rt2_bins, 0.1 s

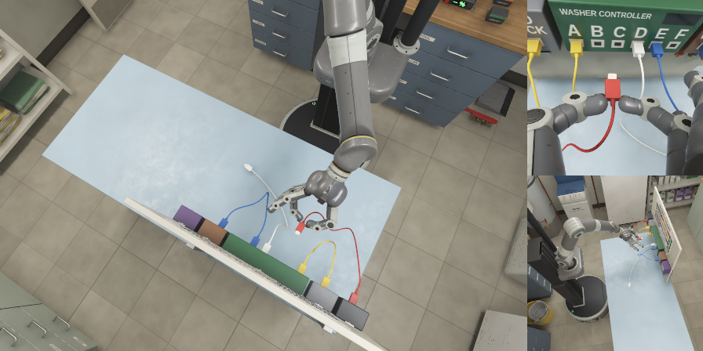R 668 103 274, 76 -15 -63, -14 -99 6, 12, tips 0 -21 158, 30 95 176, 0 14 161, -30 95 176. Base. Camera 822 112 1162, -25 -19 -95, -46 88 -6

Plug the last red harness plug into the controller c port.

0 141 123 122 128 128 130 255 128 128 128 128 128 128 128 128 128 128 128 128 128 128 128
